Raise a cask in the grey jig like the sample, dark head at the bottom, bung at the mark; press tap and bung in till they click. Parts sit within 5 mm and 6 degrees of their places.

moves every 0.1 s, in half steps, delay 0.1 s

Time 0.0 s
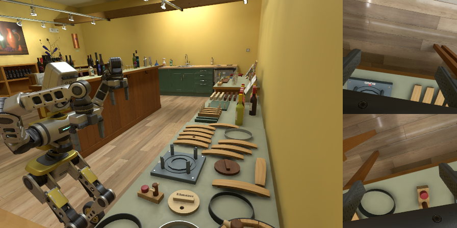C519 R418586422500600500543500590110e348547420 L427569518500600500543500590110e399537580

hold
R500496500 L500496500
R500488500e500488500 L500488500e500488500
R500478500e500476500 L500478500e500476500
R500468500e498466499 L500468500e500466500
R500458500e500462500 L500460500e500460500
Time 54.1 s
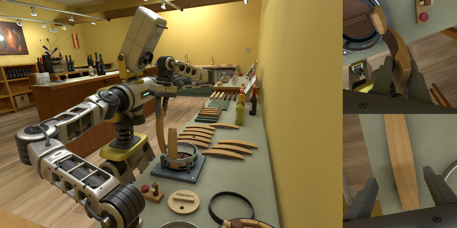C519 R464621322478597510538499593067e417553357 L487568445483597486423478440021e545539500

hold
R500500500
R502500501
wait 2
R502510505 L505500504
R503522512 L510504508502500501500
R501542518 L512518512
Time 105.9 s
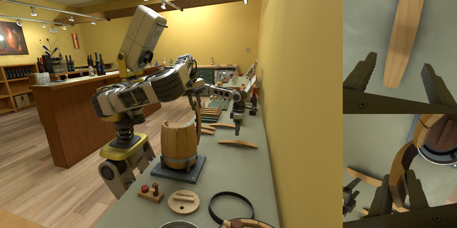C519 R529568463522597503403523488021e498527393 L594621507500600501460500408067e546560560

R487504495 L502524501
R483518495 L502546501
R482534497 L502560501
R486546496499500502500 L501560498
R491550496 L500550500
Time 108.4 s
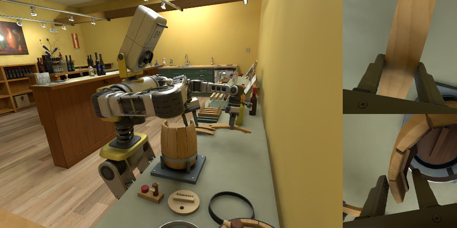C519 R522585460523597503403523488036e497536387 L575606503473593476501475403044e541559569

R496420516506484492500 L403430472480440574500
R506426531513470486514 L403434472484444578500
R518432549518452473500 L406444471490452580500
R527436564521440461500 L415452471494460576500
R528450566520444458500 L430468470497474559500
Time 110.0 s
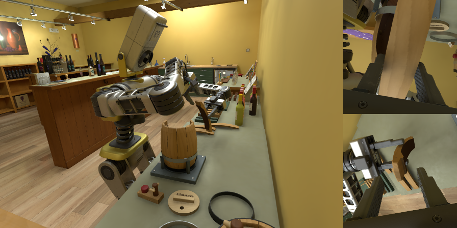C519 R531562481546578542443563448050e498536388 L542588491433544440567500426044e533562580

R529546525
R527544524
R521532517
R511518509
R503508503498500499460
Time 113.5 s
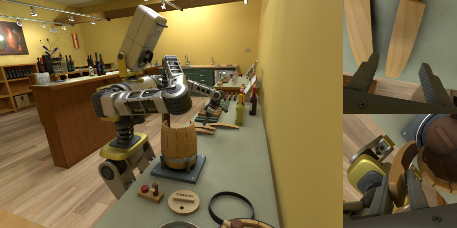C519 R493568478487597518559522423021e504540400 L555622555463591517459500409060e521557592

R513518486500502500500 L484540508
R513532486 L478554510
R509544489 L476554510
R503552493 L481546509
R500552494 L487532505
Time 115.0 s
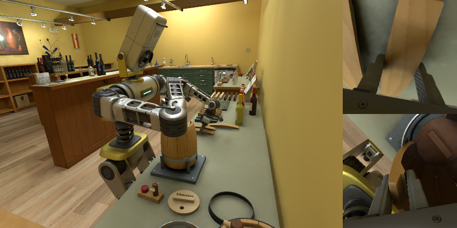C519 R496592473487598518559522422021e501556393 L548638558463591517459500409044e519559593

L500468500500500500490
L499450497500500500490
L501436492499498502500
L507426473496490505500
R500498500 L509422452492478508500
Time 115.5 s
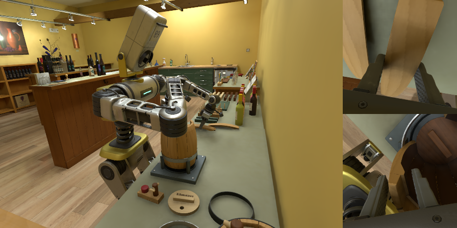C519 R496592473487598518559522422036e501556393 L548626556462591515460499408044e518555594

R502484496 L511420427485460515500e527496483
R505466493 L514420410478444526500
R508442490500502500500 L515422402478436536500
R513426490501508498500e499450491 L512428399480434543500
R523430497505522493500 L511434396483436551500
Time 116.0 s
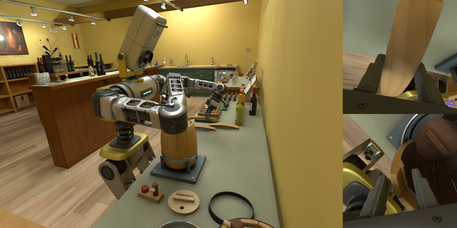C519 R497582471488598518558522421036e501549392 L552605534444580480507481402044e526556588

R534444506510540487500 L509438397487440557500
R548456514518562484500 L505444400489448563500
R559462519527580481514 L503448406489456563500
R567466522538588481500 L497460419492468555500
R569466522546588484500 L492476436496478542500
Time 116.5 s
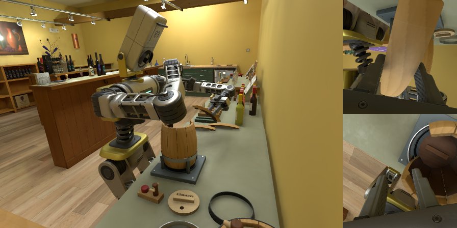C519 R511568474520591536507535407050e497542387 L553589506429537440563494422044e533562580

R570468525554584490500 L491488459496488524500
R570472525560578493500 L491496479
R562480522558564496500 L495500491499498502500
R552484520551550498500 Le501490503
R539492516536532498500
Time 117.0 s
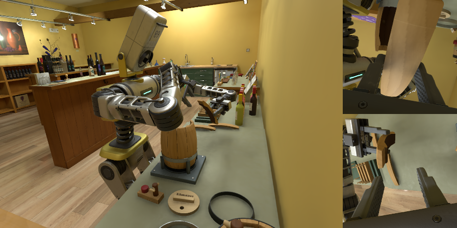C519 R527562480552568551461572443050e496550384 L551587500429528435568500426044e533563579

R525500513522518499500
R512502507
hold
R500500500500500500500
hold
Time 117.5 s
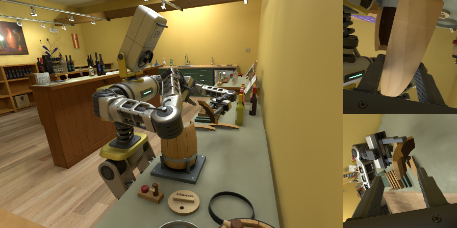C519 R532561482559560554455580460050e496553385 L551587500429528435568500426044e533563579

R502502501
R508506506
R516514513
R527528524
R536536533
R534536532
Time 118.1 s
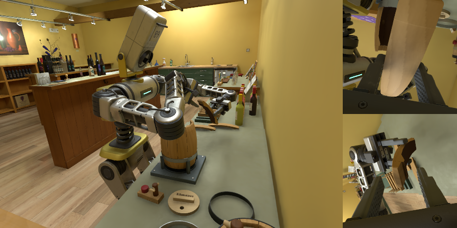C519 R539568488559560554455580459050e499556389 L551587500429528435568500426044e533563579

R526528526
R515516515
R508506506500500500460
R502502501500498500460
R499500502500498500472
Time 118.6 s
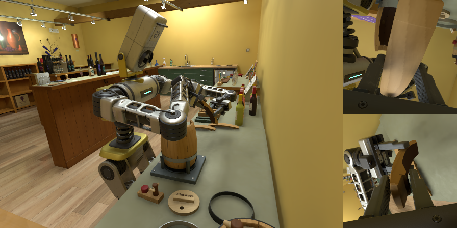C519 R542571491559561554455580459021e500559393 L552587500429528435568500427044e533563579

hold
L500500500499502502526
hold
L500500500500500500500
hold
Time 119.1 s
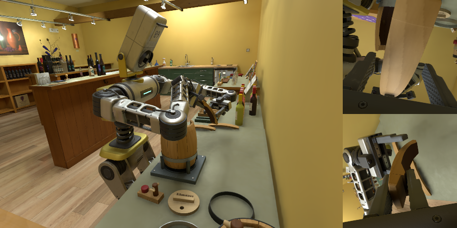C519 R542571491558561554456580459021e500559393 L552587500429527435567500426070e534563579

L501500503
R497498497500502500500 L511496511
R494496493497502501500 L522490520
R485488483489502511500 L532482533504500502500
R474482469478504526500 L534478547512498503500
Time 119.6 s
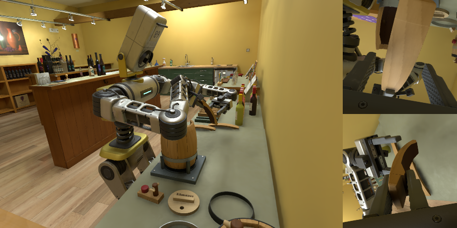C519 R539569488555567549450574455021e501556393 L557585506429529435568502426070e534562578

R462482456462508545500 L522486555532492507500
R453486446450510557500 L505502561552486511500
R445494446455508555500 L493522573570478514500
R444504453464506544500 L488538586584470516500
R458506467478506526500 L486546594589462516500
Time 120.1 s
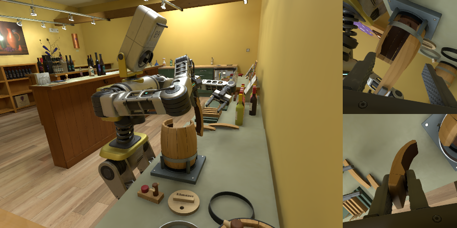C519 R527567476523596518425529441021e504539399 L557588523435553445576542450070e529556586

R473504482491504511500 L489548597589454511500
R486504492 L489552597588448507500
R494502498499500502500 L489554597585444503500
L491556598580438497500
L491558598577436493500
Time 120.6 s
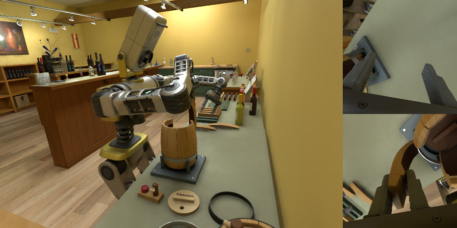C519 R524568474518597514422522441021e504538399 L554604552455586476575551543070e516550596

L492560596573432487500
L493560593566432482500
L493556584556440480500
L495550568543450481500
L497538544528466486500
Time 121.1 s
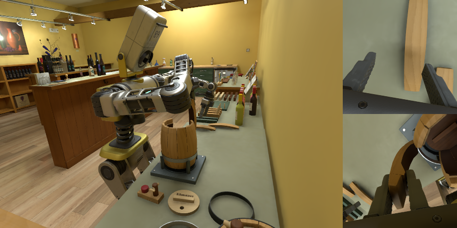C519 R524568474518597514422522441021e504538399 L553619574475597505540505591070e505546601

L498528525515482491500
L500516511506492496500
hold
hold
hold
R496502494 L498510499
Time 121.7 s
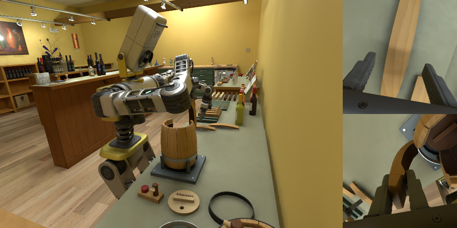C519 R524568474518597514422522441021e504538399 L553622576478597508535500594070e504545602

R491506490 L498524499
R488518488 L496544500
R488532488 L490558502
R489544489 L488558503
R493550491 L490548504
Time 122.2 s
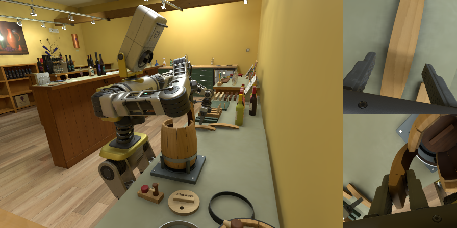C519 R521573471518597514422523441021e502543395 L551632576477597508535500594070e506547601

R497552492 L492532503
R498550495 L495520502
R499544493 L498510499500502500500
R500538494 L500502500500502500460
R500530496 L500500500500500500460
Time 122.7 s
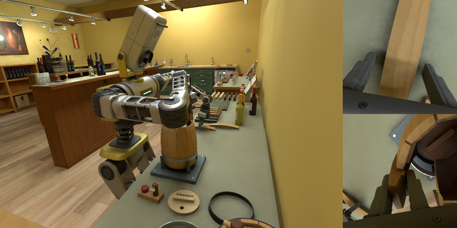C519 R520587469518597514422522441021e501550392 L550639577477597508536500593067e507548600

R499524497 L500498500500500500460
R499518497500502500500 L500500500500500500490
R499512497 L500500500500500500490
L500500500500500500490
R501502498500500500515 L500496500
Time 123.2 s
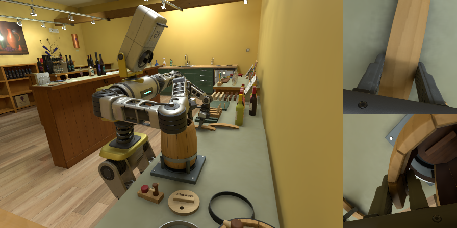C519 R520592469518597514422523442021e500553391 L550638577477597508536500593044e507548600

L500484500
R500500500 L500468500
L500450496
L500438489e482494507
L504430469494510504500
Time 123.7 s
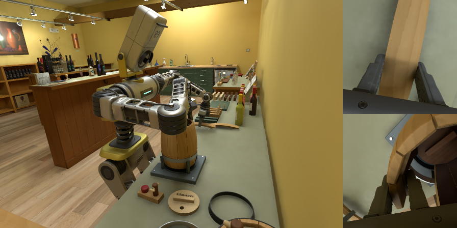C519 R520592469518597514422523442035e500553391 L550630576478597508536500593044e504546602

R500496500 L507426447486524507500
R499484497 L507426421474544511500
R493468495 L508428404460560513500
R490442492501500498500 L509434395451570514500
R493422495503500497500 L508440395446574510500e551512478
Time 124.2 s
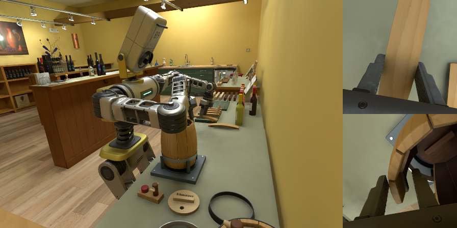C519 R519585468518597514422523442036e500549391 L552609554468595492571529564044e510549599

R509418510508496492500 L506444394443574506500e552508474
R526424531513494484514 L507448396438574502500e553506472
R550430556522492473500 L507452396436574497500
R569432573530490465500 L505454396432570491500
R570446571530492465500 L501458394429568488500
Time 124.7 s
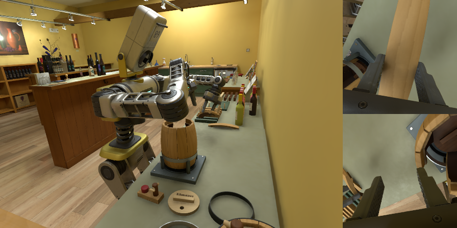C519 R529564478535589531432546443050e502542394 L553595526454583468589543482044e524551591

R559466560523494471500 L500462396428564485500
R539486540515496480500 L498470406433556483500
R521500522508498490500 L496478418442546484500
R510504508 L491490438458530487500
L490500457475518492500
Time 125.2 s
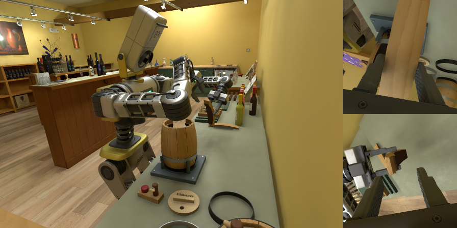C519 R538560488546578542442563448050e504544398 L552588503444567451571508430044e533556582

L491504479489508495500
L499502493496502498500
hold
hold
L499500502
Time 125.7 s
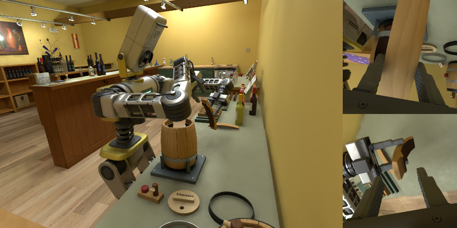C519 R538560488546578542442563448050e504544398 L551588499443564448567500426044e533557581

hold
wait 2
R507508505
R512520512
R522536520
R528544527
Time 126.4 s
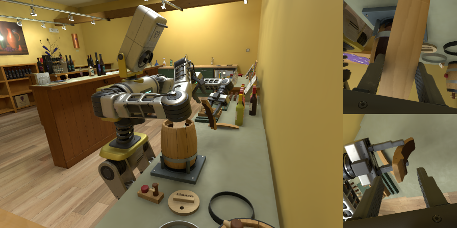C519 R541565490546578542442563448050e505547400 L551588500443564449567500426044e533557581

R527542524
R520534519
R513520510
R505508504500500500460
R499502502500500500460
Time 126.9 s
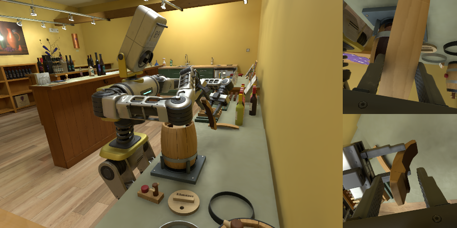C519 R546572494546578542442563448048e506550403 L551588500443564449567500426044e533557581

R500500500502500501465
R500500500
L501500498498500499526
hold
hold
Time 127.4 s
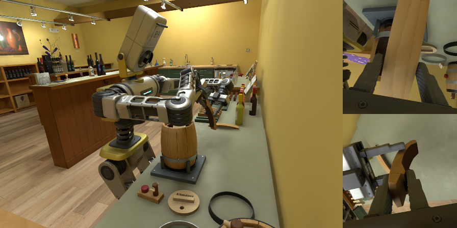C519 R546572494546578543442563448021e506551403 L551588499444564448567500426070e533557581

hold
L499498502
R496498498498500499500 L507490509
R491496496496498500500 L518478519502500501500
R472492490491492507500 L529464530504498502500
R450486485485484515500 L536458539508494501500
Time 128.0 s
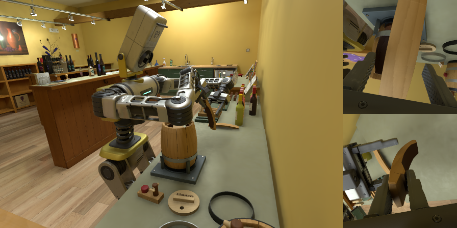C519 R543572493543580541442560444021e506549403 L555584503444565449568501427070e533556581

R421484486475468522500 L535474550522482505500e497474507
R398484490468450524500 L533498562536470508500e490478513
R386488487465434520500 L538522579548456509500e483486519
R387492480465424516500 L544538592557446509500e480486522
R399498477475422509500 L547548600560438508500
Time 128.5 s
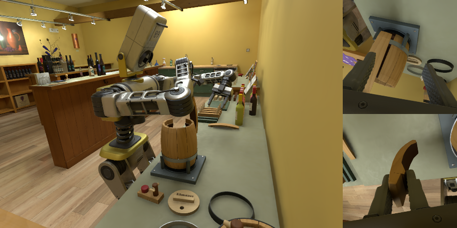C519 R520568490513594530464533413021e507541406 L564584519453576456584524451070e531551584

R419500477483426504500 L548552603556434506497
R450500470493444501500 L548554603553430503500
R477500467497464501500 L549558601551428498500
R493500475499484502500 L547558600547426496500
R499500491 L549560601542426492500
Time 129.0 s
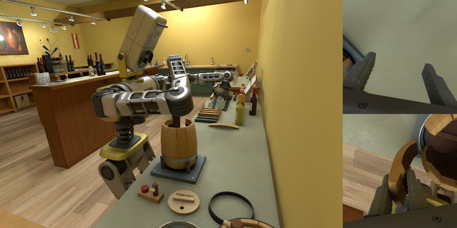C519 R504568482497597522512522403021e506543404 L577598547473593475590533527070e525550589

R501500498500500500500 L549562601540424488500
L546562597534424486500
L541560587529432484500
L536556574521444485500
R502500501 L526546552514460488500
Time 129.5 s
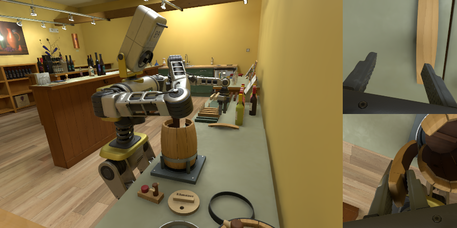C519 R504568482497597522512522403021e506543403 L589615572494600495553507585067e523552591

L515534530508476490500
L508518512504488495500
L503506503
hold
hold
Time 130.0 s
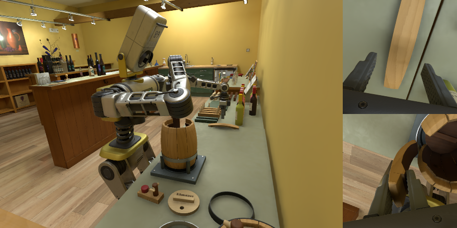C519 R505568482497597522512522403021e506544403 L593621578500600500538500592067e523553591

R500500494e496492490 L500512500
R501506487e491488479 L502524501
R503518484e488490471 L502544501
R503532482e488504471 L502558501
R502544486501500498500 L502560501e514512488
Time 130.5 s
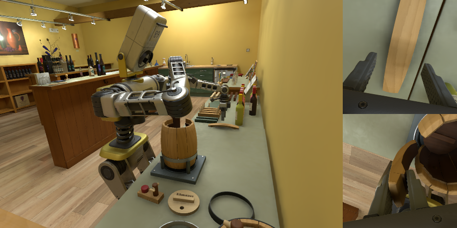C519 R505571479497597522512522403021e504542398 L593628579500600500539500592067e524556590

R499552491 L501550503
R497552492 L502534501
R496548494 L497524501
R496544494 L500510500
R495538496 L500502500500500500460
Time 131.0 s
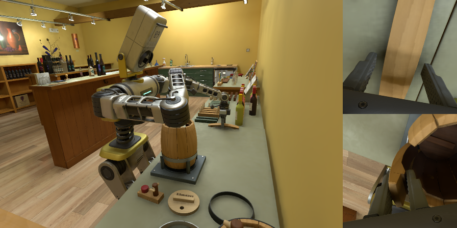C519 R505584477498597522512523403021e502551394 L593638579500600500538500592067e526558588

R497530497 L501500498500500500460
R499524497 L500500500500500500460
R501518498502500501500 L500500500500500500490
R500510500 L500500500500500500490
R500504500 L500500500500500500490
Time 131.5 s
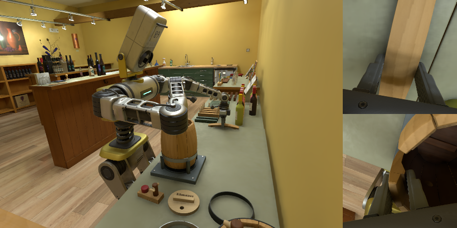C519 R504592476497597523512523404021e501555393 L593638579500600500538500592044e526558588

R499502502500500500515 L500498500
R500502500 L500484500
L500468500
L497450497
L496438490500502500500
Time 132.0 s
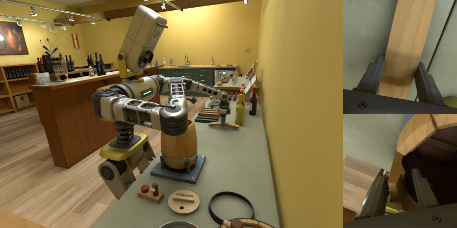C519 R504592476497597523512523404036e501555393 L593632578500600500539500592044e525556589

L487432469496510505500
R500498500 L475430446490524509500
R500484496 L464430422480544516500
R501466492 L453432404472560521500
R503442488 L450438397463570521500
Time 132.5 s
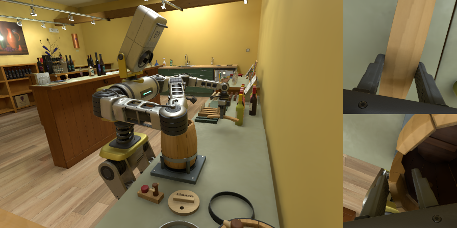C519 R504588475497597523512523404036e501553392 L585614562488599488564517575044e523552591

R507424488501504498500 L450442397455574518500
R522424499504518495500 L448448398449576513500
R539436510508536490514 L448450398446574510500e520498484
R561444526517554485500 L449454398440570507500
R580446536527568483500 L449454398436566503500
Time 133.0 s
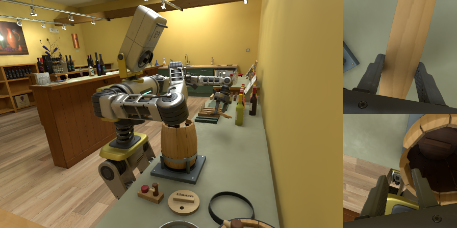C519 R510571475507596527495528404049e501542393 L572601537462586465589544512044e528552587

R590452540535576484500 L449458400431562499500
R591458541539574486500 L449460400429558494500
R582468537537562490500 L448464402428552491500
R567480531532548492500 L450468407429544489500
R543494520522530494500 L456478423440532492500
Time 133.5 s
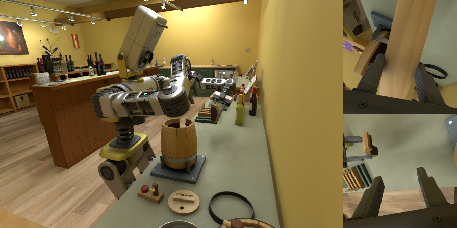C519 R533560485540582540447557437050e503540396 L558590511440558445577523440044e532558582

R523502512512514497500 L464488441457522493500e507516488
R510504507 L475496461476512496500e506506492
R503502503502502501500 L486500481488504497500
L494500493
hold
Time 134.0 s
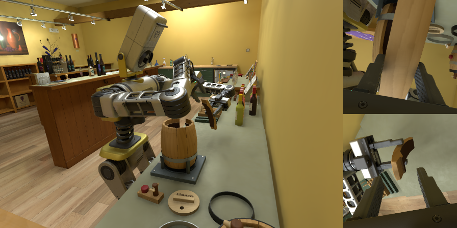C519 R538560488546578542442563448050e503542397 L551588499434544439567499426044e533560580

hold
hold
R505510504
R513520510
R522534520498500499500
R529544525
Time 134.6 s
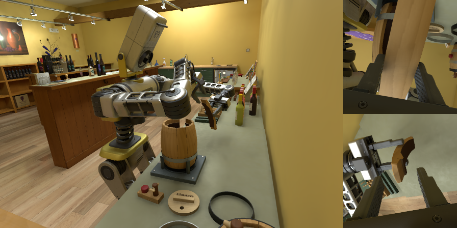C519 R541564490546578542442563448050e504543399 L551588499434544439567500426044e533560580

R527544524
R521534517
R511518511 L500500500
R505508504500500500460
R500502500500500500460
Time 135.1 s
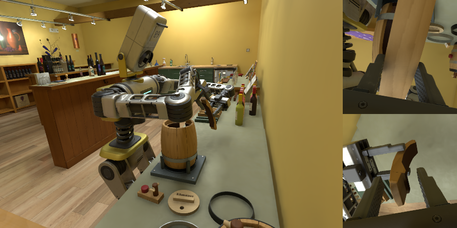C519 R545572494546578542442562447035e506547403 L551588499434544439567500426044e533560580

R498500499500500500465
hold
L500500500499500502526
hold
hold
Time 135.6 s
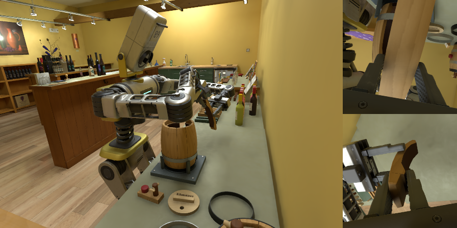C519 R545572494546578542442562447021e506547403 L551588499434544439567500426070e533560580

hold
L502500501
R499498497 L511494509
R492498494499498502500 L520486519
R472492490492494510500 L530478528
R451486483482486516500 L534476532
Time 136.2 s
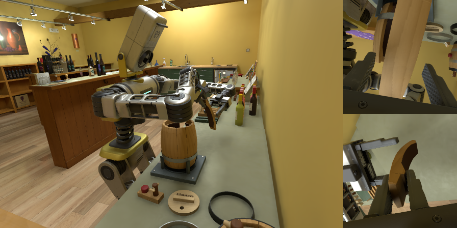C519 R542571493543581541441559445021e506546402 L555585503434543439567500426070e534560580

R423484476472472525500 L525484523
R403484472466460529500 L511494509
R405488469463456526500
R421494467468458519500
R445498470480470511500
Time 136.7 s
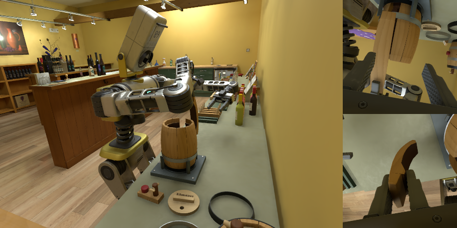C519 R520568485513596523456527414021e506538404 L558583506433543439567500426070e534559579

R468500478491482505500 L500500500
R486502487
hold
R500500500
hold
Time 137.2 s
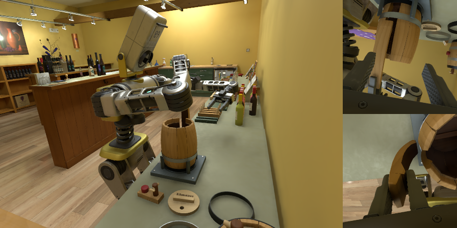C519 R516568482509597520462522410021e505538403 L558583506433543439567500426070e534559579

hold
R498500495e496494490
R495502487
R490508476
R489516469
R491532475
